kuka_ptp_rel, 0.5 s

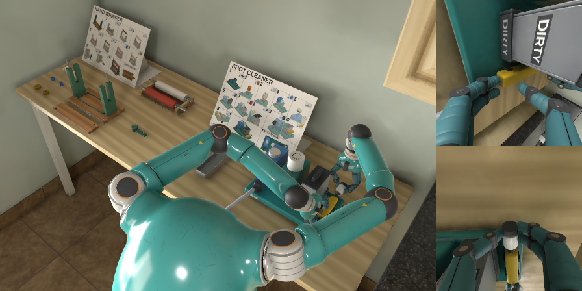R joints 99 65 -71 69 -84 94 -50, 588 -320 65, -11 2 -99, -23 -97 1, 20, tips 0 -17 145, 12 19 146, -12 20 146. L joints 127 3 -90 86 -121 67 102, 427 -282 75, 53 -34 -78, 76 -22 61, 30, tips 0 24 146, 12 -23 146, -12 -23 147. Torso joints 412. Base. Camera -513 -312 1219, 66 30 -69, 41 -91 0

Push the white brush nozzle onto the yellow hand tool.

R: PTP_REL {A1 -0.52, A2 0.16, A3 0.03, A4 0.27, A5 0.39, A6 0.00, A7 0.47}
R: GRIP(5.1)
L: GRIP(30.7)
